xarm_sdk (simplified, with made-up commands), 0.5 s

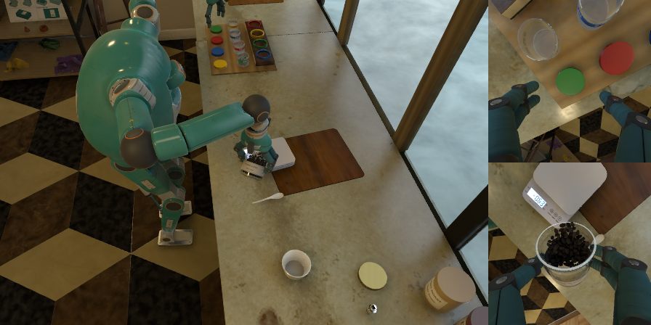R 401 -430 130, 4 5 -100, 86 -51 1, 62, tips 0 -43 145, 12 37 146, -12 36 146. L 323 521 69, 1 2 -100, -54 -84 -2, 92, tips 0 55 146, 12 -54 147, -12 -54 147. Base. Camera 283 -1107 983, 7 62 -78, 99 -10 1
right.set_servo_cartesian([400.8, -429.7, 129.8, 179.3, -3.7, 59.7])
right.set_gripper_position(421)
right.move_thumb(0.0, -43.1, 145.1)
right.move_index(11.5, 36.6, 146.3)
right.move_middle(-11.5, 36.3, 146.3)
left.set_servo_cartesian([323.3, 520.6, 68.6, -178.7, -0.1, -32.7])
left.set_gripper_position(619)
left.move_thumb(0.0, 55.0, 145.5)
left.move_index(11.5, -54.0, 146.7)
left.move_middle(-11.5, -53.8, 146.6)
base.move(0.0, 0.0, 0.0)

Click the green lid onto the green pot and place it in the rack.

right.set_servo_cartesian([400.5, -429.6, 130.6, 179.3, -3.7, 59.7])
right.set_gripper_position(323)
right.move_thumb(0.0, -3.7, 133.3)
right.move_index(11.5, 4.4, 137.3)
right.move_middle(-11.5, 4.1, 137.3)
left.set_servo_cartesian([324.6, 517.0, 35.2, -178.6, -0.1, -32.6])
left.set_gripper_position(446)
left.move_thumb(0.0, 41.8, 145.5)
left.move_index(11.5, -40.7, 146.7)
left.move_middle(-11.5, -40.2, 146.6)
base.move(0.0, 0.1, 0.0)
